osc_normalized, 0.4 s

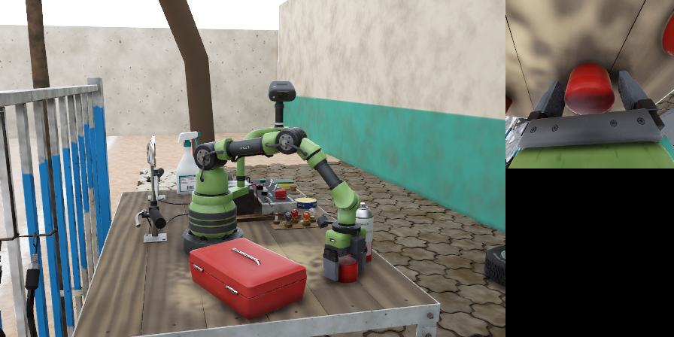R 404 21 896, 0 0 -100, 33 94 0, 86. Camera 796 -982 1362, -54 82 -19, 83 55 0

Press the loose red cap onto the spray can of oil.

[0.001, 0.000, 0.002, 0.000, 0.000, 0.000, -0.24]
